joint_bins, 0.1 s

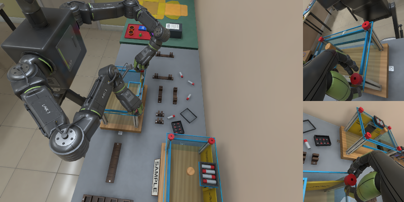R joints 89 46 -93 131 53 -104 112, 417 -185 211, -1 -1 -100, 87 -50 0, 24, tips 15 26 125, 24 65 126, 6 64 125, -10 43 56, -22 42 51. L joints 86 31 -86 85 123 -92 -90, 419 95 216, 0 0 -100, 82 57 0, 33, tips 15 -23 124, 24 -71 126, 6 -71 125, -10 -40 66, -21 -39 60. Torso joints 449. Base. Camera 519 -572 892, -3 55 -83, 100 10 3

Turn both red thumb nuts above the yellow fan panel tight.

128 143 128 132 124 156 90 93 128 128 128 127 129 128 128 128 128 128 128 130 127 128 130 128 128 128 128 128 128 128 89 128 128 128 128 128 128 128 128 128 128 128 128 128 128 128 128 128 128 128
